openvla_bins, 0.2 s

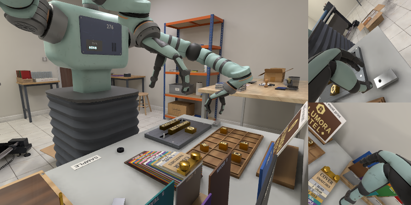R 33 -40 416, 0 98 22, 76 14 -63, 81, tips 13 -10 103, 18 89 104, 3 90 105. L 294 43 841, 0 98 21, 91 9 -41, 35, tips 13 -15 104, 20 -63 106, 5 -63 105. Base. Camera 303, 0 -98 -22

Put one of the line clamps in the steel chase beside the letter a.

128 128 128 128 128 128 255 128 128 128 128 128 128 128 128 128 133 128 128 129 152 135 113 128 128 128 128 128 128 128 128 128 128 128 128
